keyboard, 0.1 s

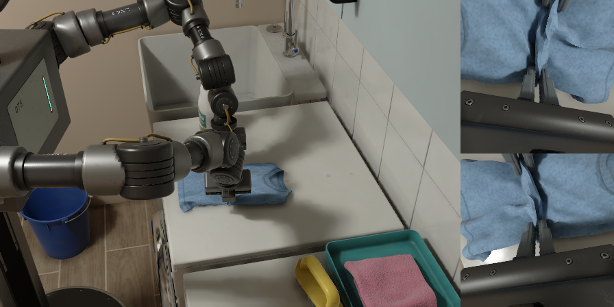R -31 976 1101, -2 88 48, 100 0 4, 8. L -37 977 1204, 2 99 -17, -100 1 -5, 9. Base. Camera 995, -2 61 80, 100 3 0

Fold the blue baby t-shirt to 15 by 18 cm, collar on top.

L> x1
